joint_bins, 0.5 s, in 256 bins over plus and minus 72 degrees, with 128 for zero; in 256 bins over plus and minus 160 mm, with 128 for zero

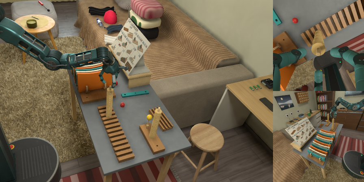R joints 23 44 68 31 -85 131, 623 -163 1087, 2 -1 -100, -86 -51 -1, 56, tips 0 -36 152, 31 18 152, -32 18 152. Torso joints 832. Base. Camera 237 -1200 2014, 36 66 -66, 91 -39 11

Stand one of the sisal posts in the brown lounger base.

128 128 123 128 131 127 96 128 128 128 128 128 128 128 128 128 128 128 128 128
